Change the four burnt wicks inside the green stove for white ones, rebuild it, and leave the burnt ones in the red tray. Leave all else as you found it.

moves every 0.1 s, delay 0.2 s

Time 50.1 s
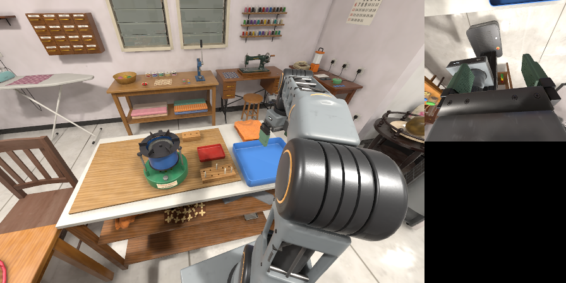C540 R555587359501600499595500531094e531536278

hold
B500500502
B500500509
B500500519
B500500530
R499500500 B500500538
B500500546
B500500554
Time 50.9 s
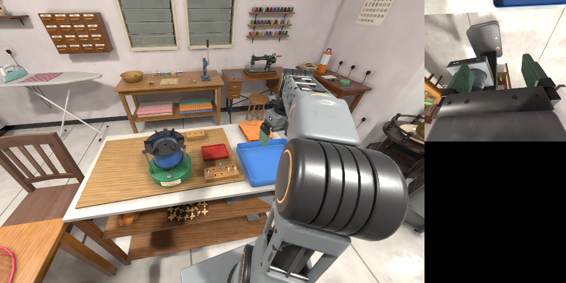C540 R555587359500600499595500531094e531536278

B500500561
B500500568
R499500500 B500500572
B500500577
B500500581
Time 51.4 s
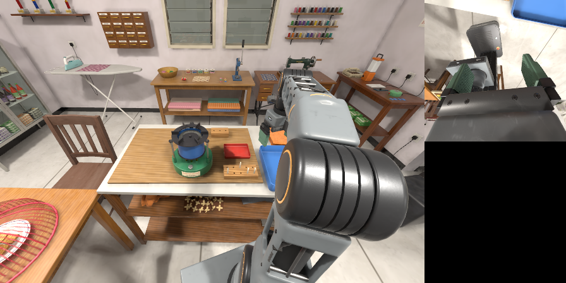C540 R554587359501600499595500531094e531536278

B500500584
B500500585
B500500585
B500500583
B500500581
